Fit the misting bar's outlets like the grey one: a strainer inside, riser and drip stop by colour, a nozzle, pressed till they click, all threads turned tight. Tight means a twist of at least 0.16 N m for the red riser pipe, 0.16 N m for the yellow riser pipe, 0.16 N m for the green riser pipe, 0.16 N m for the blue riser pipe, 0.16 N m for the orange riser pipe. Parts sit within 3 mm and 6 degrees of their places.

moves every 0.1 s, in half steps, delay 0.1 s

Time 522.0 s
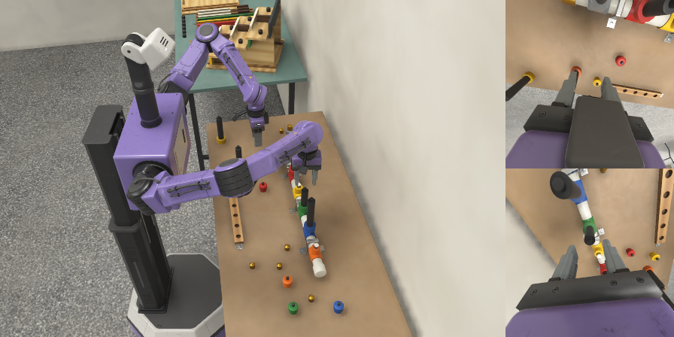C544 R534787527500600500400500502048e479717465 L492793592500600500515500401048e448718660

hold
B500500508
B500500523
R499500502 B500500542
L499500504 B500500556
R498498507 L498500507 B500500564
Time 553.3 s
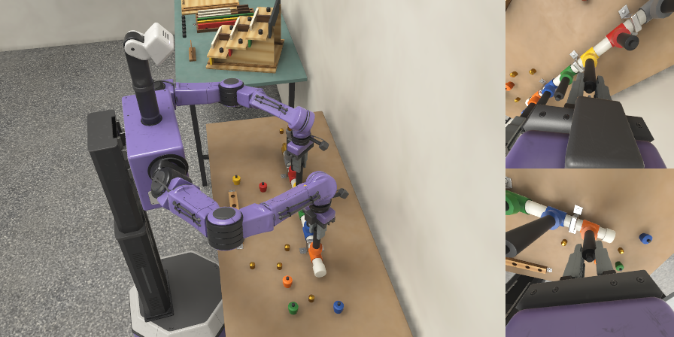C544 R540798480500600499555499417023e474727431 L531792551500600500572500569023e470746608

R500500500500632500500 L501500504502554499510
R500500500500632500500e501514496 L501500502502484499500e502498501
R500500500500632500500 L501500504502426499500
R500500500500632500500 L501500504502384499500e501478504
R500500500500634500500 L501500504502366499500
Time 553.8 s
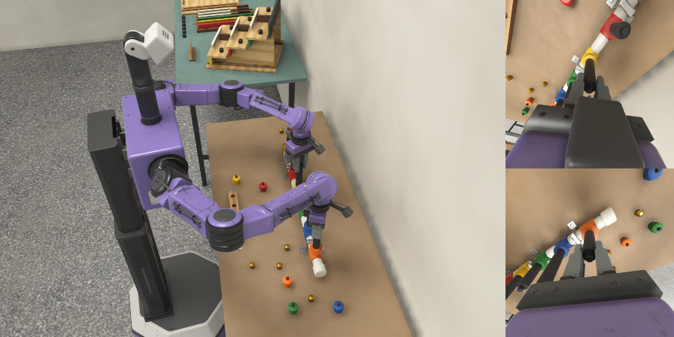C544 R540798480500600500467500405023e475729430 L531792551500600500579500561023e470748608

R499500498500634500500 L499500502502358499500e502474499
R499500498500630500500 L498498499500358500500
R499500498500608500500 L498498499500358500500
R499500498500582500500 L500500500500360500500e498470501
R499500498500562500500 L500498500500360500500
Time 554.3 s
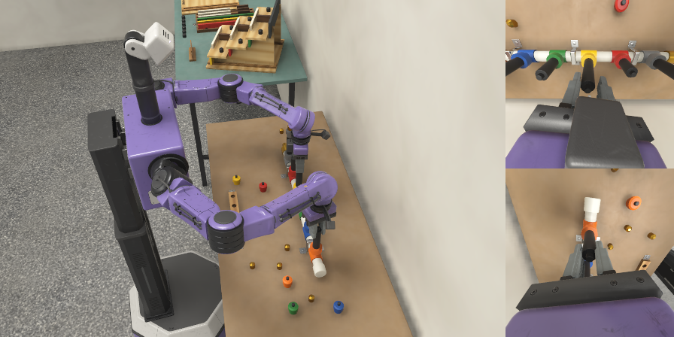C544 R541798480500600500407500463023e475730430 L531792551500600500494500600033e470742609

R499500498500552500500 L500498500500360500500e499474496
R499500498500548500500 L499500498502360499500
R499500498500546500500 L499500498502360499500
R499500498500546500500 L499500498500360500500e497470495
R499500498500546500500 L498498501499360498500
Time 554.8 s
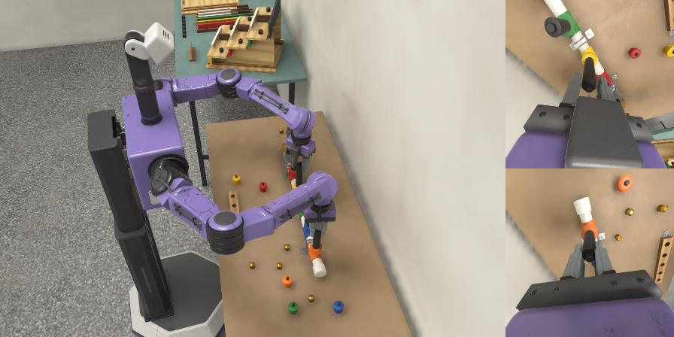C544 R541798480500600500400500499023e475731430 L531792551499600501414499551033e469736608

R499500496500546500500 L498498501499360498500e496474499
R497500497499546498500 L498498501502360499500
R497500497500546500500 L499500498500360500500
R497500497500546500500 L499498498500360500500e495470487
R497500497500546500500 L499498498500360500500
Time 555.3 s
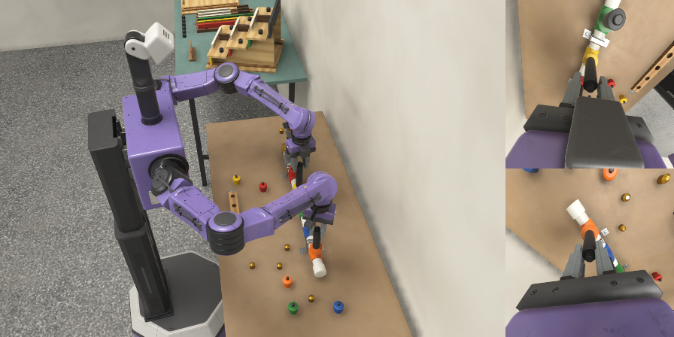C544 R541798480500600500405500531023e474732429 L531792551500600501410500457033e468730606

R498500499500546500500 L498498501500360500500
R498500499500546500500 L498498499500360500500e492472486
R498500499500546500500 L498498499499360498500
R498500499500546500500 L499498498500360500500
R497500497500546500500 L500498500500364500500e491474480
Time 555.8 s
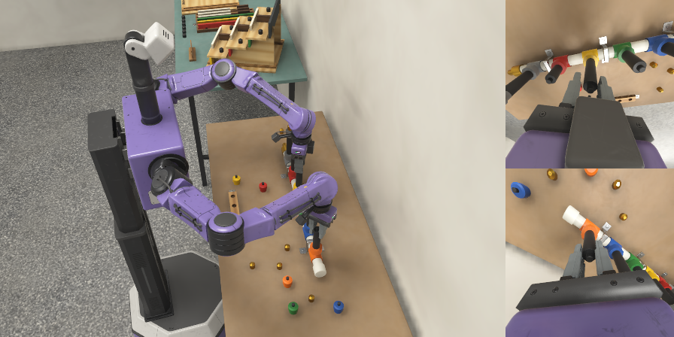C544 R541798480500600501419500559023e475732429 L531792551500600500485500401033e467724604

R497500497500540500500 L500498500500400500500
R497500497500530500500 L498498501500442500500
R498500501500496500500 L498500499500508500500
hold
hold
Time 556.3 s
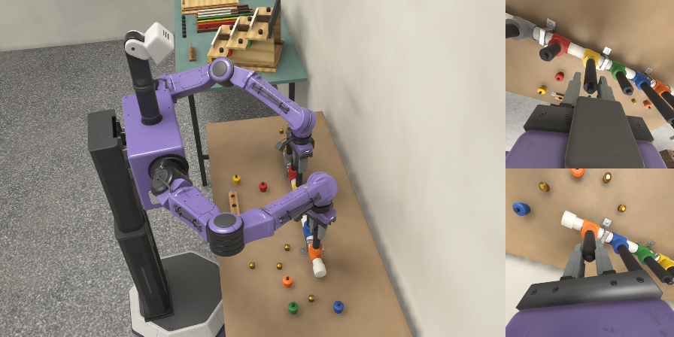C544 R541798480500600501432500573023e474732429 L531792551499600500532500405033e466720601

hold
hold
R498500499500496500525 L500498500500542500466
L500498500500584500500
L499500502500618500500e509526518
